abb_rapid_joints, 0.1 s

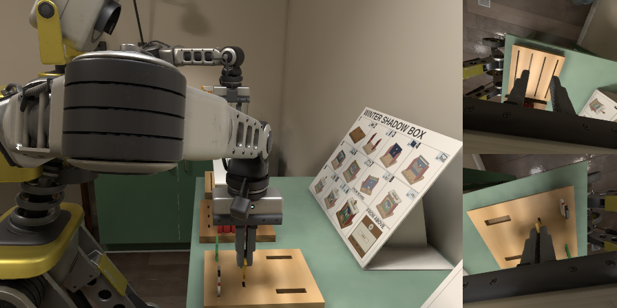R joints 113 56 -121 123 -86 73 -23, 362 -224 73, 0 0 -100, -100 7 0, 4. L joints 130 64 -122 104 -73 91 -59, 414 336 190, 0 0 -100, 100 -6 0, 34. Torso joints 369. Base. Camera 260 -723 409, 14 95 -29, 99 -14 2
T_ROB_R: MoveAbsJ [112.8,56.4,-121.2,123.4,-85.9,73.4,-23.1], vmax, fine, tool0;
T_ROB_R: g_MoveTo 3.6;
T_ROB_L: MoveAbsJ [130.4,64.3,-122.4,103.7,-73.0,91.0,-59.0], vmax, fine, tool0;
T_ROB_L: g_MoveTo 34.1;
Set_torso [368.8];
Set_base [0.0,0.0,0.0];

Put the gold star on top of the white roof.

T_ROB_R: MoveAbsJ [117.3,54.8,-116.4,122.9,-78.8,78.9,-22.6], vmax, fine, tool0;
T_ROB_R: g_MoveTo 0.2;
T_ROB_L: MoveAbsJ [130.4,64.3,-122.5,103.6,-73.0,91.0,-59.1], vmax, fine, tool0;
Set_base [-0.1,0.0,0.0];
